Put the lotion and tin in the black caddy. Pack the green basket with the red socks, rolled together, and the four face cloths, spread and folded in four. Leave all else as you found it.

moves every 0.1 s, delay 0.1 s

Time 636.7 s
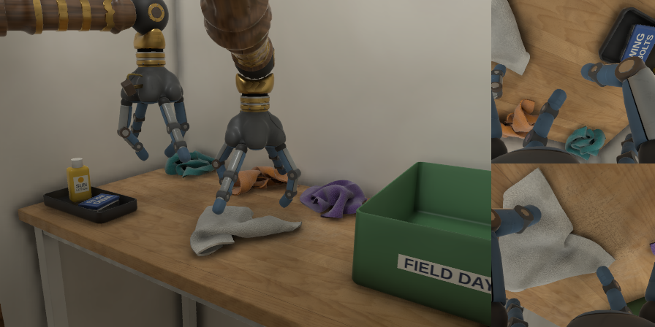C514 R504573460501600500587500451115t500433679i646500657m500567679r354500658e493472360 L451551470501600500417501444037t500528679i644500660m500472679r356500659e368474405

R499518500
R500514500501500500500
R499510499
R499505499
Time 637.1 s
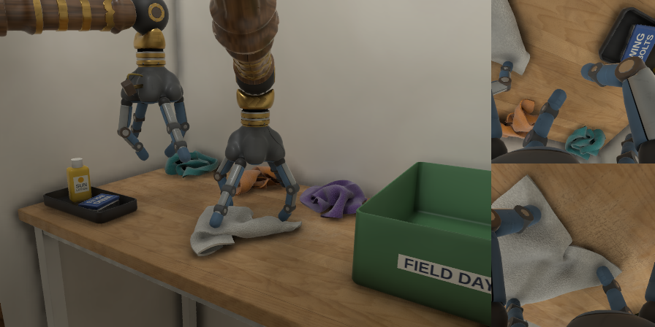C514 R504581460500600500585500448115t500433679i646500657m500567679r354500658e495471364 L451551470501600500417501444037t500528679i644500660m500472679r356500659e368474405

hold
Rm500501500
hold
Rt500493500m500505500
hold
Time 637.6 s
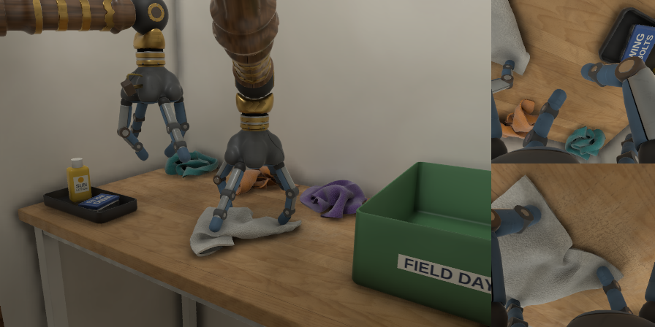C514 R504582460500600500585500448115t500433679i646500657m500567679r354500657e496471365 L450551470501600500417501444037t500528679i644500660m500472679r356500659e368474405

Rt500493500m500505500
Rt500493500m500505500
Rt500493500m500505500
Rt500493499m500505500
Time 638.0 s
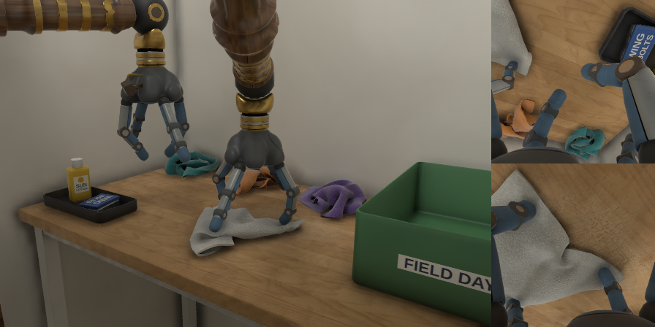C514 R504582460500600500585500448127t500424679i646500657m500571678r354500657e496471365 L451551470501600500417501444037t500528679i644500660m500472679r356500659e368474405

Rt500493499m500505500
Rm500505500
Rt500497500m500505500
Rt500498501m500505500
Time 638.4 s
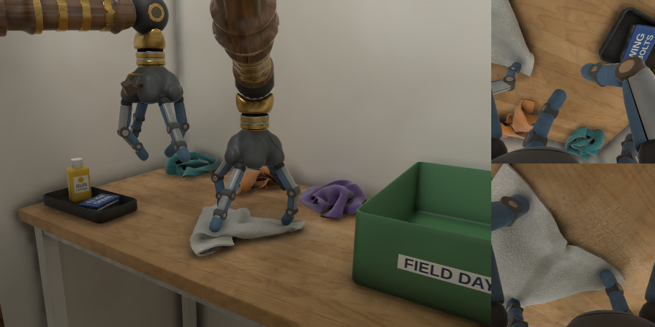C514 R504582460500600500585500448141t500416678i646500657m500576678r354500657e496471365 L451551470501600500417501444037t500528679i644500660m500472679r356500659e368474405

Rm500505500
Rt500498501m500505500
Rt500497500m500505500
Rt500496500m500505500
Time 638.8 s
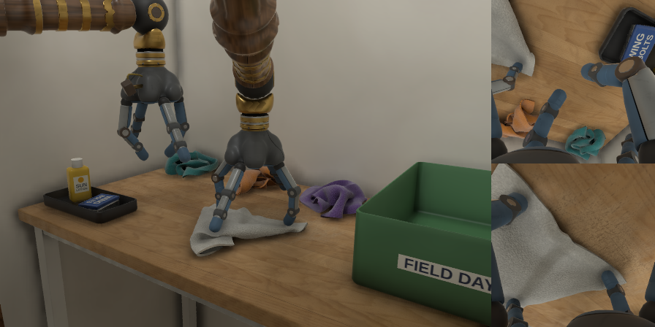C514 R504582460500600500585500448148t500414679i646500657m500581678r354500657e496471365 L451551470501600500417501444037t500528679i644500660m500472679r356500659e368474405

R500498499m500505500
R500494499t500497500
R500490498t500497500m500504500
R500486497500499500500m500503500
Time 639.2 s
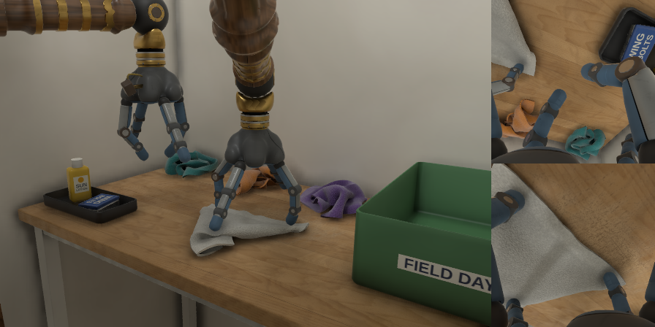C514 R504581461500600500585500448157t500410679i646500657m500586678r354500657e495471364 L451551470501600500417501444037t500528679i644500660m500472679r356500659e368474405

R501485497500497500500t500498500m500503500
R502486496500495500500t500498500
R503489494500493500500t500498500m500502500
R503492493500490499500t500498500m500502500
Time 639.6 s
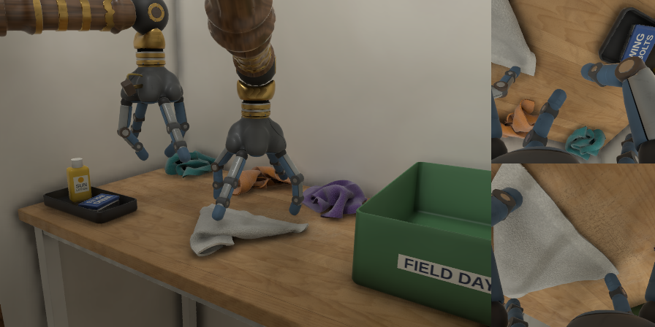C514 R504575459500600501588501452163t500407679i646500657m500589679r354500657e494472360 L450551470501600500417501444037t500528679i644500660m500472679r356500659e368474405

R504494493500489499500t500498500
R504495492500489500500t500499500m500502500
R504495491500489500500
R504494491500490500500m500502500
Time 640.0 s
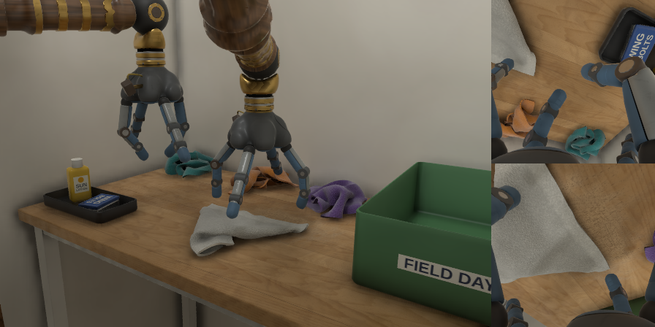C514 R506572456500600501594500467167t500404679i646500657m500591679r354500657e491473356 L451551470501600500417501444037t500528679i644500660m500472679r356500659e368474405

R504494492499490500500t500501500
R504495492499489499500
R504495492500489499500m500502500
R504494492500489500500
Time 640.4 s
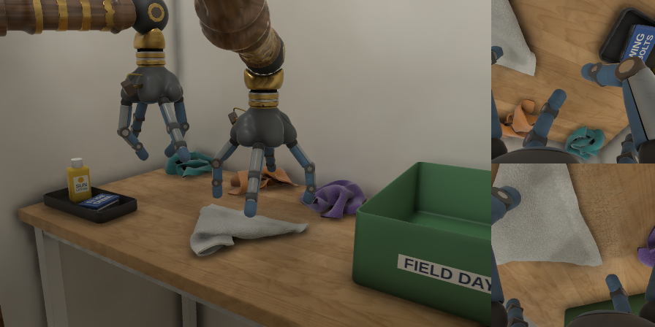C514 R508570453500600500599500484168t500405679i646500657m500593679r354500657e489474353 L451551470501600500417501444037t500528679i644500660m500472679r356500659e368474405

R503494491500489500500
R503495492500490500500
R504495492500490500500
R505494492500489500500
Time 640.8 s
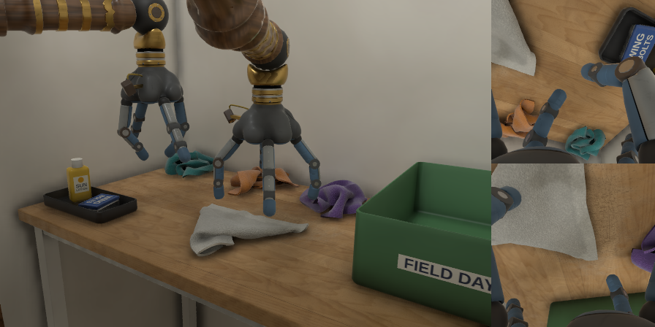C514 R510568450500600501600500501169t500405679i646500657m500594679r354500657e487474350 L451551470501600500417501444037t500528679i644500660m500472679r356500659e368474405

R504495491499489499500
R504495492499489499500
R503495492500490500500
R503495492500491500500
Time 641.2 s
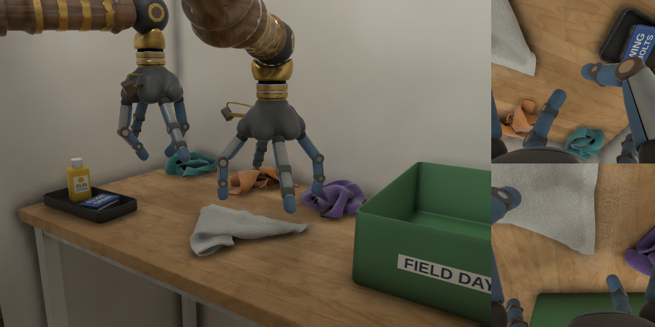C514 R512565446500600500598500519169t500405679i646500657m500594679r354500657e484474347 L451551470501600500417501444037t500528679i644500660m500472679r356500659e368474405

R503495493500492500500
R503496495500494500500
R501498497500496500500
hold
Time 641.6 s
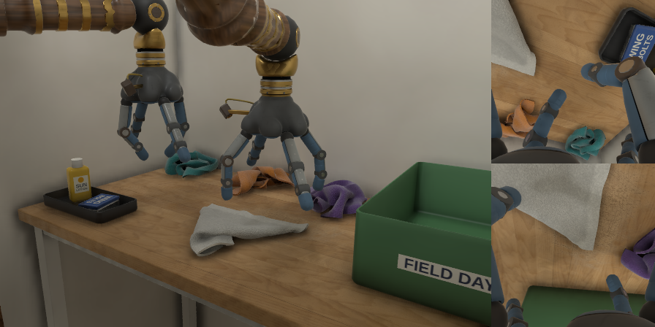C514 R513563444500600501595500531169t500405679i646500657m500594679r354500657e482475345 L451551470501600500417501444037t500528679i644500660m500472679r356500659e368474405

hold
R500499499
hold
Rt500505500m500495500 L501500499t500501500m500498500
R500500499500499499500t500511500m500490500 L503501499
R501501500500498499500t500511500m500488500 L505503498500499501500
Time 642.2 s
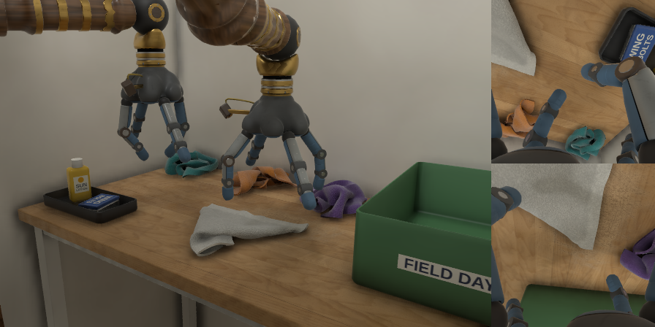C514 R513563444500600501595500532167t500407679i646500657m500593679r354500657e482475345 L451551470501600500417501444037t500529679i644500660m500472679r356500659e368474405

R502502500500497500500t500508500m500488500 L506505497
R504502500500496500500t500505500m500488500 L508506497500499500500
R504502500500496500500t500504500m500488500 L510507497500498500500
R504502500500496500500t500506500m500488500 L511507497500498500500
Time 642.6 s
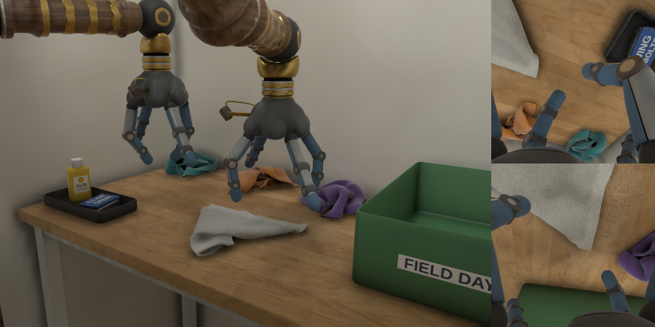C514 R514564444500600500593500536140t500419679i646500657m500578679r354500657e483475346 L454553469500600500418500443039t500529679i644500660m500470679r356500659e372475405

R504502500500496500500t500508500m500488500 L511508497500498500500
R504502500500495500500t500508500m500488500 L511508497500498499500
R504502500500495500500t500508500m500488500 L511508496500498499500
R503502500500496500500t500511500m500488500 L510508496
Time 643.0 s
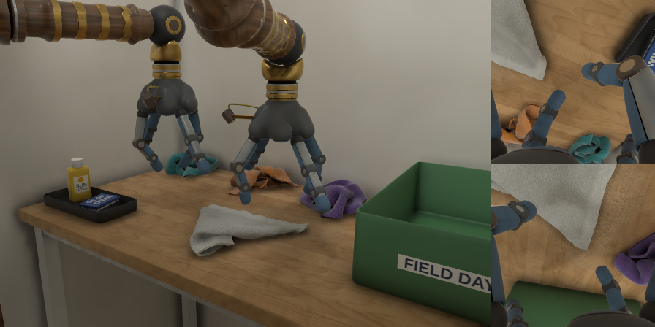C514 R516566444500600500591500542120t500426679i646500657m500565679r354500657e484474347 L458557468500600499419499441039t500529679i644500660m500470679r356500659e377475406

R503502500500496500500t500512500m500488500 L511507497501498500500
R503502500501496500500t500512500m500488500 L512507497
R504503500501495500500t500512500m500488500 L511508496500498500500
R504503500500495500500t500512500m500488500 L510508497500498500500
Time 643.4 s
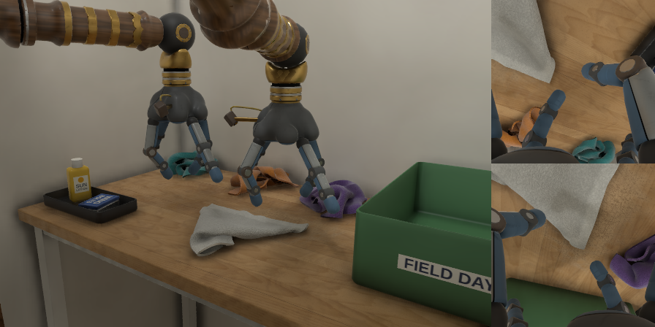C514 R518567445500600501587500549088t500441679i646500657m500549679r354500657e485474348 L464561467500600500421500438040t500529679i644500660m500470679r356500659e381475406

R503503500500496500500t500512500m500488500 L511507499
R502503500500496500500t500512500m500488500 L510508499500498500500
R503503500500496500500t500513500m500495500 L510508500
R503504500500495500500t500513500m500495500 L511507501500498499500
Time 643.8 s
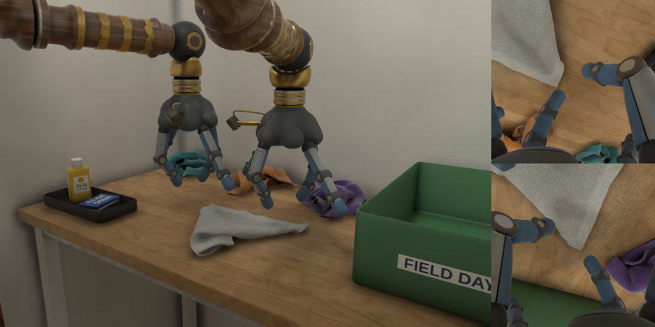C514 R520569445500600501584500555058t500457679i646500657m500535679r354500657e487474348 L469565466500600499423499436040t500529679i644500660m500470679r356500659e387474406

R502504499500495500500t500502499i499500500m500495499r501500501 L511507501
R501504499500496499500t500501500i499500500m500498500r501500500 L510508501501498500500
R501505499500496499500t500502500i500500499m500499500r501500500 L510508502501498500500
R501505499500496500500t500507499i499500501m500495498r502500501 L511507502
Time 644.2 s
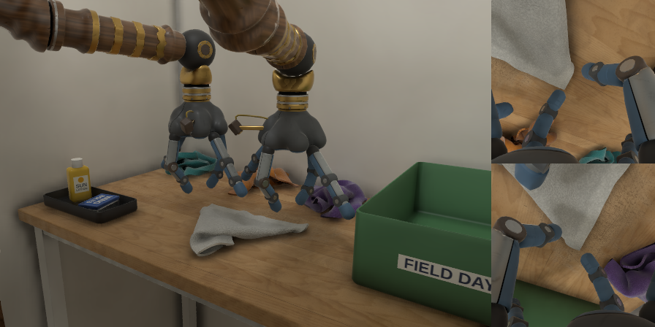C514 R521571445500600500579500561044t500465679i645500658m500529679r355500658e488474349 L474569467500600500425500434040t500529679i644500660m500470679r356500659e393474406

R501505498500496500500t500503500i501500499m500501500r498500499 L510508503500499500500
R501505498501496500500t500501500m500501500 L510507503500498500500
R501505499501496500500i501500499 L509506502500498500500
R500504499500496500500 L508505501
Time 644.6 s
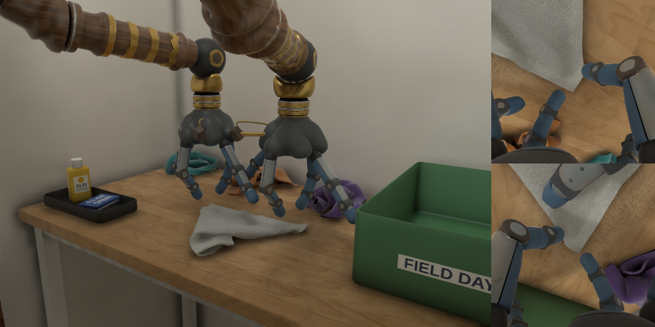C514 R522574445500600501575500566039t500470679i645500658m500529678r353500657e488474350 L479573469500600499427499432040t500529679i644500660m500470679r356500659e401472408

R499502499 L505504501501499499500
R499501500500499500500 L503503500e508498498
R500500500500499500500
L500499499500500500500
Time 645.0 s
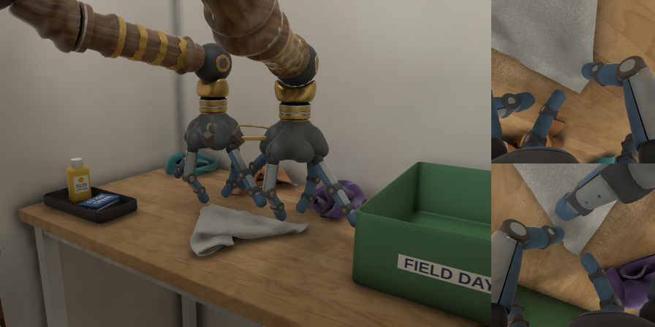C514 R522575445500600500572500569039t500470679i646500657m500529678r354500658e489474350 L482575470500600500428500431040t500529679i644500660m500470679r356500659e405472408

R499499499
hold
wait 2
R499499500 L498499500
hold
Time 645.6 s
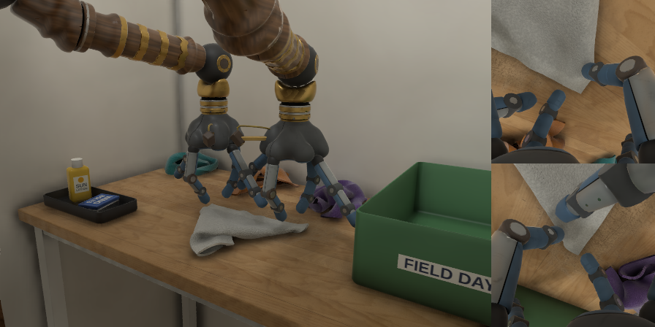C514 R522575445500600500572500569039t500470679i646500657m500529678r354500658e489474350 L482575470500600500428500431040t500529679i644500660m500470679r356500659e405471407

hold
R499501500 L499501500
R499503500 L499503500
R499505499 L499505499
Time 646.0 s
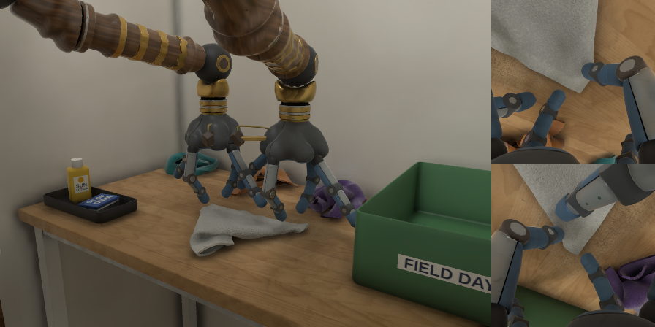C514 R522576445500600500572500569039t500470679i646500657m500529678r354500658e489474351 L482575470500600500428500431040t500529679i644500660m500470679r356500659e405471408

R499506499 L499507499
R499508499 L499508499
R499508499 L500508499
R499508500 L500508499
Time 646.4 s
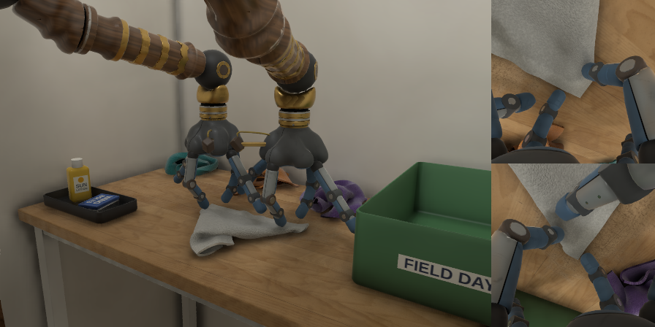C514 R522579445500600500572500569039t500470679i646500657m500529678r354500658e490474351 L482579470500600499428500431040t500529679i644500660m500470679r356500659e406471408

R499507500 L499507499
R499505499 L498505500
R499504499 L498504500
Lt500501501
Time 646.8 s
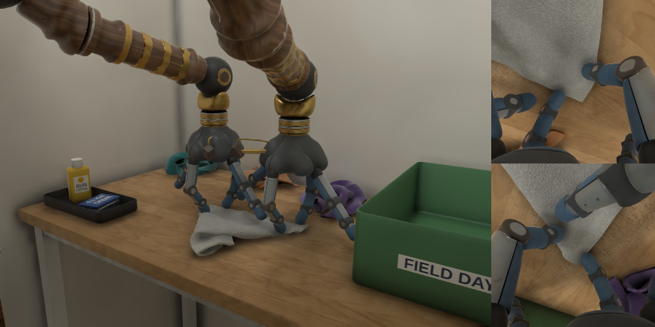C514 R522582445500600500572500569039t500471678i646500657m500529678r354500658e491473353 L482582470500600499428500431039t500529678i644500660m500470679r356500659e408470409

Rt500499501 Lt500502501
Rm500501501
hold
Rt500501501m500498500 Lt500499501i502500498m500503500r498500498
Rt500503501m500495500 Lt500496501m500505500
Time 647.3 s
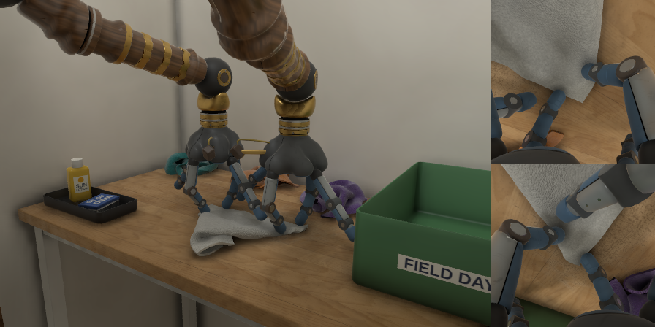C514 R522582445499600500572501569038t500471678i646500657m500529679r354500658e492473353 L482582470500600499428500431039t500529678i644500660m500470679r356500659e409470409

R499502499t500504501 L498502499
R499502499t500498500m500495500 L498502498t500495500m500505500
R499502499m500495500 L498502498t500495500m500505500
R499502499m500495500 L498502499t500495500m500505500
